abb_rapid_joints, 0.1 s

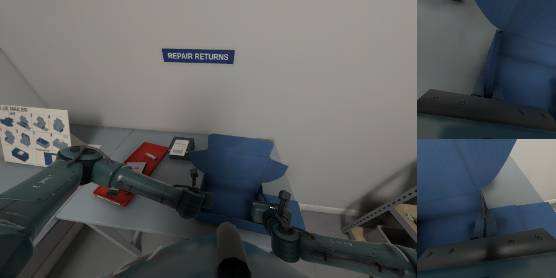R joints 39 49 -93 125 -20 -78 97, 403 -167 52, 83 -1 -56, -2 -100 0, 2. L joints 66 30 -110 118 20 -77 102, 397 73 30, 56 -5 -83, -7 -100 1, 10. Torso joints 502. Base. Head 7 40. Camera 109 11 580, 76 9 -64, 12 -99 0
T_ROB_R: MoveAbsJ [38.9,49.3,-93.0,125.2,-19.7,-77.9,97.3], vmax, fine, tool0;
T_ROB_R: g_MoveTo 2.1;
T_ROB_L: MoveAbsJ [66.2,29.8,-110.5,117.6,20.2,-77.3,102.1], vmax, fine, tool0;
T_ROB_L: g_MoveTo 10.0;
Set_torso [501.9];
Set_base [0.0,0.0,0.0];
Set_head [6.8,40.2];

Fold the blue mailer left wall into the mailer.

T_ROB_R: MoveAbsJ [38.9,49.4,-92.9,125.5,-19.8,-78.1,97.2], vmax, fine, tool0;
T_ROB_R: g_MoveTo 0.0;
T_ROB_L: MoveAbsJ [66.1,29.8,-110.1,118.0,20.1,-77.8,101.9], vmax, fine, tool0;
T_ROB_L: g_MoveTo 8.7;
Set_torso [499.2];
Set_base [0.0,-0.2,-0.1];
